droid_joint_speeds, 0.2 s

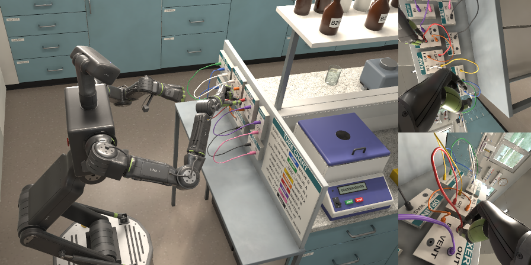R joints 69 14 -50 92 35 -51 -55, 646 42 273, 97 2 -26, -2 100 0, 0, tips 16 36 124, 16 53 125, 6 44 68, -10 40 60, -21 40 54. L joints 32 38 -24 143 11 -104 -19, 444 264 150, 48 64 -60, -80 60 0, 11, tips 15 -28 125, 15 -65 125, 7 -44 74, -10 -40 66, -22 -39 60. Torso joints 369. Base. Camera 2 -1329 1373, 25 71 -66, 96 -27 7

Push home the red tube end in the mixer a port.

[0.01, -0.01, 0.00, -0.01, 0.01, 0.00, -0.01, 1.00, 0.000, 0.000, 0.000, 0.000, 0.000, 0.000, 0.000, 0.000, 0.005, 0.000, 0.006, 0.000, 0.000, 0.000, 0.000, 0.00, 0.00, 0.00, 0.00, 0.00, 0.00, 0.00, 0.88, 0.000, 0.000, 0.000, 0.000, 0.000, 0.000, 0.000, 0.000, 0.000, 0.000, 0.000, 0.000, 0.000, 0.000, 0.000, 0.000, 0.000, 0.000, 0.00]
